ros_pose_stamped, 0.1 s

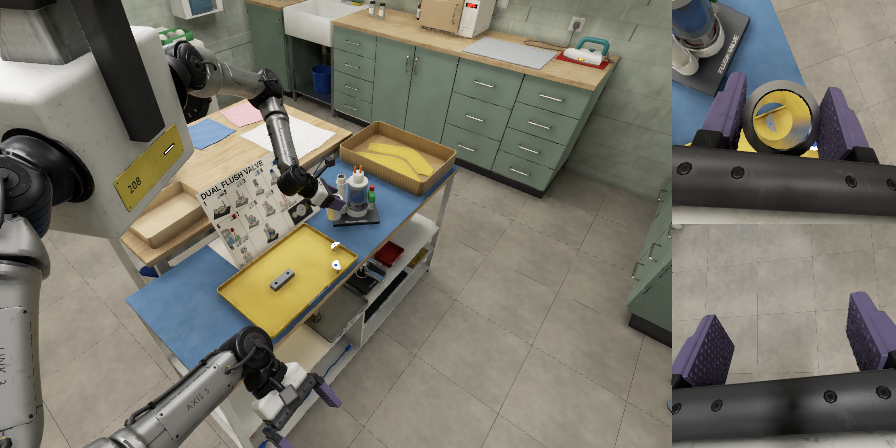R 472 -312 324, 75 -34 -57, -41 -91 0, 94. L 374 386 242, 66 41 -63, 53 -85 1, 57. Base. Camera 552 -516 1012, -14 71 -69, 98 19 0
right_pose: {position: {x: 0.4721, y: -0.3124, z: 0.3238}, orientation: {x: 0.867, y: -0.188, z: 0.452, w: 0.098}}
right_gripper: {position: 0.0940}
left_pose: {position: {x: 0.3736, y: 0.3864, z: 0.2425}, orientation: {x: -0.868, y: -0.249, z: -0.415, w: 0.116}}
left_gripper: {position: 0.0567}
base: {forward: 0.0000, left: 0.0000, turn_left: 0.000}

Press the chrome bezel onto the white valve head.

right_pose: {position: {x: 0.4720, y: -0.3124, z: 0.3237}, orientation: {x: 0.866, y: -0.188, z: 0.453, w: 0.099}}
left_pose: {position: {x: 0.3852, y: 0.4321, z: 0.2675}, orientation: {x: -0.861, y: -0.271, z: -0.411, w: 0.126}}
left_gripper: {position: 0.0470}
base: {forward: 0.0000, left: 0.0001, turn_left: 0.000}
